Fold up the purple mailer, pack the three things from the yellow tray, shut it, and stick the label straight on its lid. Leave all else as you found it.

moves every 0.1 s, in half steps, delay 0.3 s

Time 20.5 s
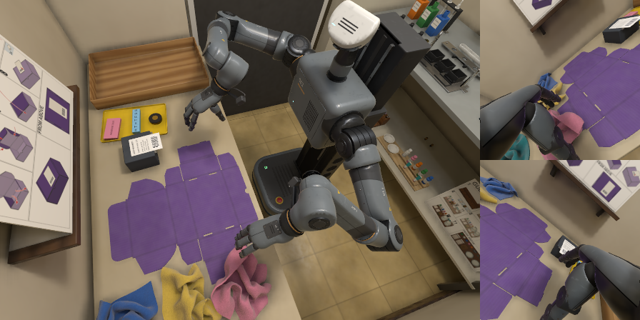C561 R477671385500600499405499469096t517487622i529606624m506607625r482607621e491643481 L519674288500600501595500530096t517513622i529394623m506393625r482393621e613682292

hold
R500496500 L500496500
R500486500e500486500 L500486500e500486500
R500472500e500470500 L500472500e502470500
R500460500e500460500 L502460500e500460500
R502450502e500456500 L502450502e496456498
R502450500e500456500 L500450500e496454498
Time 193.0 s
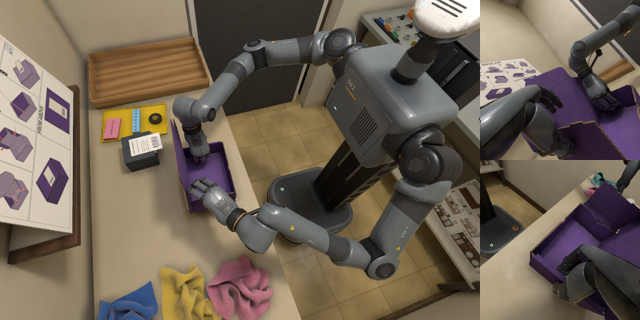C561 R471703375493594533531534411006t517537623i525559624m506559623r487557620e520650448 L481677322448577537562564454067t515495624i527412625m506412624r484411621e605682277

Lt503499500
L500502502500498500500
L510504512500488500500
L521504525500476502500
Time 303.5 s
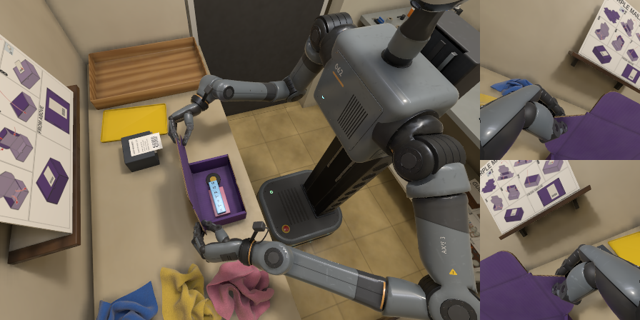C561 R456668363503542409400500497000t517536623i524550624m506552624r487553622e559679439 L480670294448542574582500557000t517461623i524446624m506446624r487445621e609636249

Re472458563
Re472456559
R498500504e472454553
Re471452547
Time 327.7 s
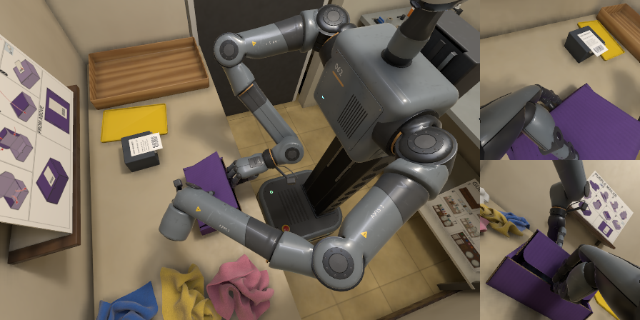C561 R504690335457590489413456477000t515540622i524552625m506549624r487552621e496618409 L473690324553563557579439493089t517506624i528401625m506400625r483401621e551625266

R522492507502502492500 L516516510500492514500t499497501m500503500
R536482511504502484500 L512514508500496506500t499496501i500502500m500502500
R512470504505502478500t500502499e493478524 L508514506496492510500t498495501i500501500
R474462491507500476500e489456534 L508514508493488520500t498495501i500498500m500498500
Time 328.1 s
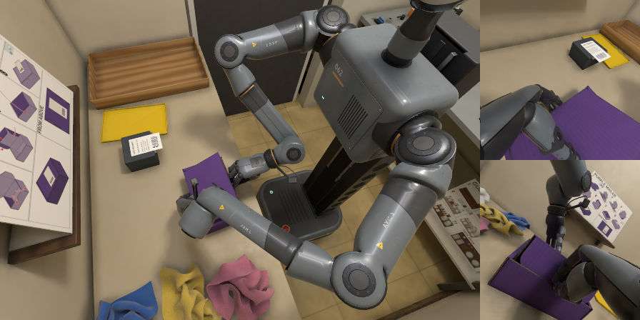C561 R506690335458590489413456478000t516539622i524551624m506548624r487552621e496619409 L474692324538570560588452501089t518509623i528403625m506404625r483400621e559625259

R449476482505500476500e491460538 L510514508491486522500t499495501i500496500m500496500
R443500480503500480500t500502500m500499500e495476530 L510512508493486520500
R462518487502500488500 L506508508496490514500t500496500i500499499m500497499
R484526496
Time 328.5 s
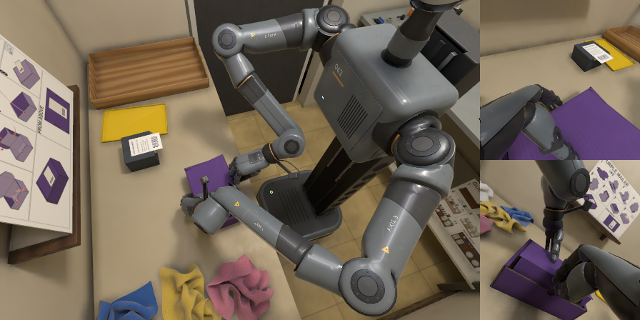C561 R506684335473596493407472477000t515540622i524551624m506551625r487552621e495615414 L476694326527576559592461509087t516507623i528403625m506404625r483400621e563625256

R496530500
R498530500t500503499 Lt500497501i500499500
R500520500t501507498i500496499m500498499 Lt500500501
Rt502519493i499489496m500495497 Lt501502500
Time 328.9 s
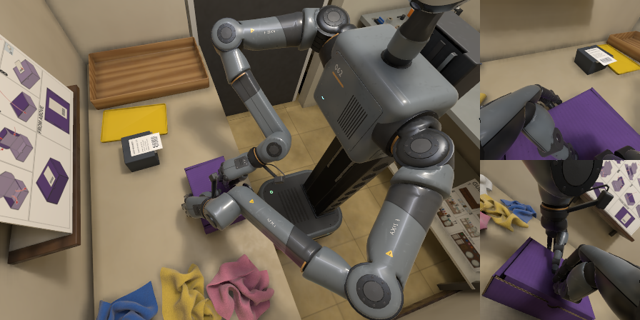C561 R499688333480598495405479477000t515540622i524551624m506550625r487552621e494613417 L476695327518579559594468515087t516505623i528402625m506401624r483400621e567627254

Rt504529486i499483492m500491495
Rt504525488i499485493m500492496 Lt501502499
R500498500t503515492i499490495m500495497 L500498500
R500490502t502507496i500495497m500497498e500486498 L500490500t500501500e500486500
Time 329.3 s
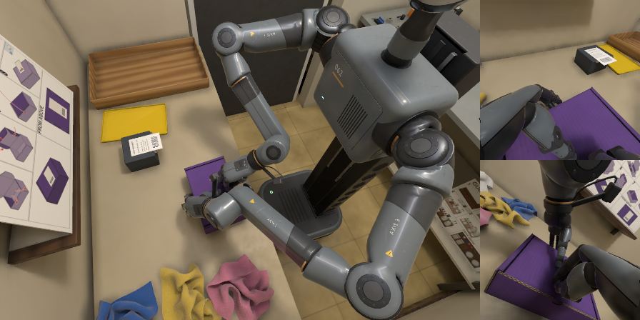C561 R499691333480598495405479477000t515543622i524550624m506550625r487552621e495616417 L476696327517579559594469515087t517504624i528401625m506400624r483400621e567627254

R500474500t501499499i500499499m500499499e500470498 L500474500e498470500
R500460500t500497500i500501500m500500501e500460498 L500460500e500460500
R500450500m500500501e500454500 L500450500e502456498
R500448500m500500499e500454502 L500448500e502454498
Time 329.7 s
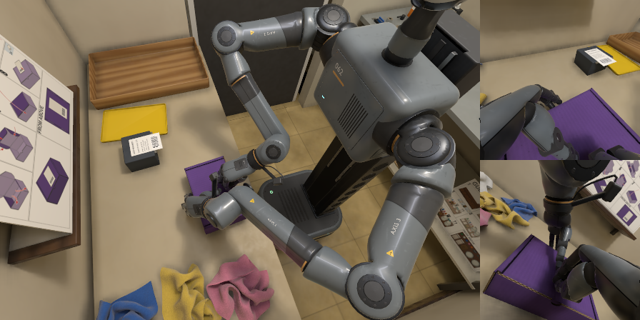C561 R499690333480598495405479477000t515543621i524551624m506551625r487552621e495615417 L476694327517579559594469515089t517506623i528401625m506400624r483400621e567626254

R500452500m500500499e500456502 L500452500e500456498
R500462500t500501500i500499500e500462500 L500462500e500462500
R500472500m500499500e500468498 L500472502e500466502
R500482500e502476496 L500482502e498474502
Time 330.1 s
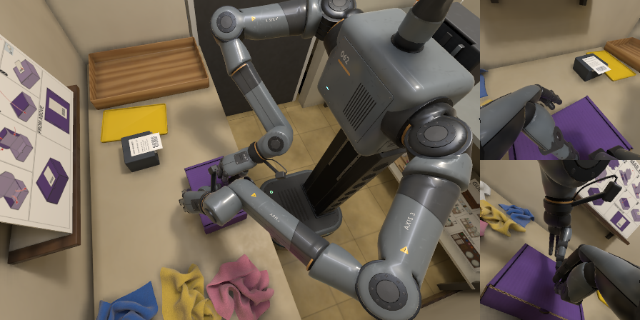C561 R499679333480598495405479477000t515541621i524552624m506551625r487552621e495605417 L476683327517579559594469515089t517506624i528401625m506400624r483400621e567617254

hold
Ri500499500
hold
Rt500502500m500499499
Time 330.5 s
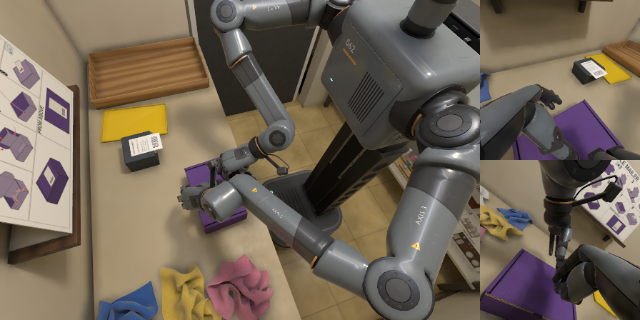C561 R499673333480598495405479477000t515541621i524552624m506551625r487552621e495597417 L476678327517579559594469515089t517506624i528401625m506400624r483400621e567609254

Ri500498499m500498499
Rt499502500
hold
hold
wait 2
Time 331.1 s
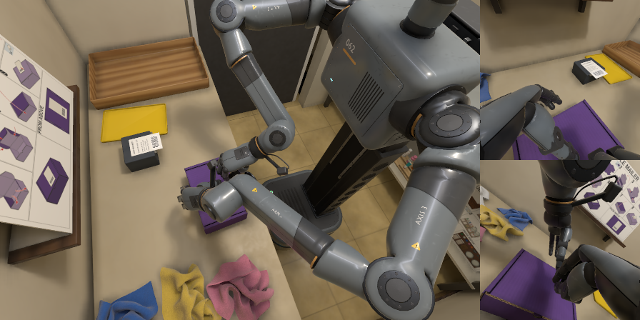C561 R499673333480598495405479477000t514541622i524551624m506551625r487552621e495597417 L476678327517579559594469515089t517506624i528401625m506400624r483400621e567609254

R477502527498498510500t500499500i500501500m500501500r500502500 L502496494496514508500t500494500i499505500m500506500r501506500
R454506551497498520500t500492501i501508501m500508501r499508500 L504494490492526514500t500489500i499511500m500512501r501512500
R446506560495498522500t500483501i501514501m500515500r499516501e500486552 L504492490490530514500t500489500i499511500m500513501r501512500
R444506560493496522500t500482501i502516500m500517500r499512500e502482552 L504492492490532514500t500490500i499511500m500512500r501512500
R444506558493496522500i501512500r499508499e505490550 L504492488492532514500t500489500i499511500m500512500r501512500
R446508558495498522500t501495500r499506499e505492546 L504494486492532514500t500489500i499511500m500512500r501512500
